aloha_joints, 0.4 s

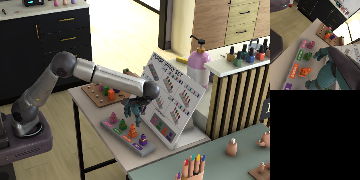R joints 47 41 20 70 18 92 -125, 490 -208 118, 0 0 -100, -5 100 0, 71, tips 15 4 124, 24 90 125, 6 90 125, -10 40 66, -21 39 60. Torso joints 557. Base. Camera -84 -1344 1033, 39 76 -51, 89 -45 1
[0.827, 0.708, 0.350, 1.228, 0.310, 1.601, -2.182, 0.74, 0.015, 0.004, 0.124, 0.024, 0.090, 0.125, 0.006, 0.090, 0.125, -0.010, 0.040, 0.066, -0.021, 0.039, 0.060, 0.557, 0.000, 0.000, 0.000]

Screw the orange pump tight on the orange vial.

[0.827, 0.708, 0.350, 1.228, 0.310, 1.601, -2.182, 0.37, 0.015, 0.022, 0.124, 0.024, 0.069, 0.125, 0.006, 0.070, 0.125, -0.010, 0.040, 0.066, -0.021, 0.039, 0.060, 0.557, 0.000, 0.000, 0.000]
